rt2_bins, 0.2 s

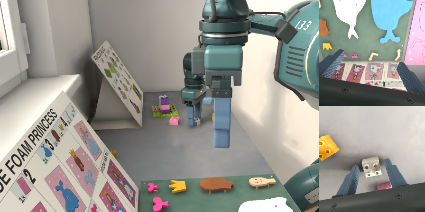R 394 -259 20, 0 0 -100, 30 96 0, 52. L 287 384 269, 0 0 -100, 0 100 0, 110. Base. Camera 281 865 461, 20 -93 -32, -98 -19 -4

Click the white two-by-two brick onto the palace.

0 128 128 128 128 128 128 227 128 128 128 128 128 128 0 128 128 128
